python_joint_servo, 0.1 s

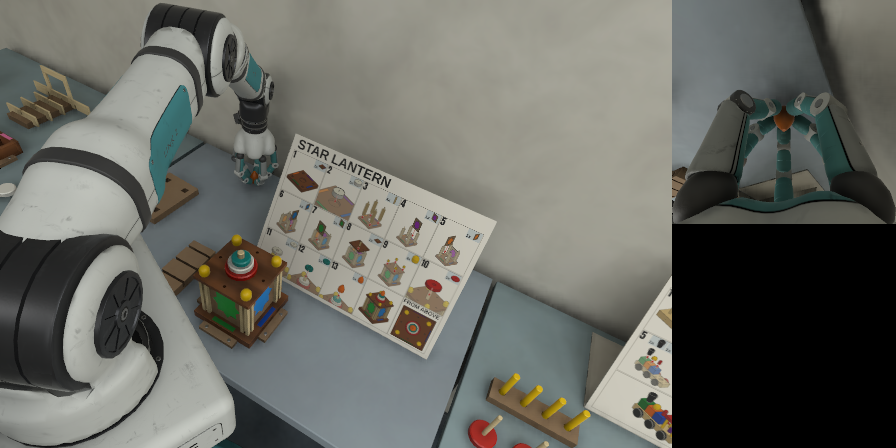R joints -47 75 53 0 51 106, 529 514 27, 0 0 -100, 52 -86 0, 20, tips 0 -19 145, 17 -5 145, 11 14 145, -11 14 145, -17 -5 145. Torso joints 784. Base. Camera 99 -263 755, 50 51 -70, 79 -59 13
arm.servo_j([-0.829, 1.317, 0.926, 0.006, 0.893, 1.854])
arm.gripper.move(0.020)
arm.move_thumb(0.000, -0.019, 0.145)
arm.move_index(0.017, -0.005, 0.145)
arm.move_middle(0.011, 0.014, 0.145)
arm.move_ring(-0.011, 0.014, 0.145)
arm.move_little(-0.017, -0.005, 0.145)
torso.move(0.784)
base.move(0.000, 0.000, 0.000)

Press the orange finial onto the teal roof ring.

arm.servo_j([-0.827, 1.206, 1.087, 0.006, 0.844, 1.852])
arm.gripper.move(0.006)
arm.move_thumb(0.000, -0.014, 0.142)
arm.move_index(0.008, -0.003, 0.140)
arm.move_middle(0.006, 0.009, 0.141)
arm.move_ring(-0.006, 0.007, 0.140)
arm.move_little(-0.008, -0.003, 0.140)
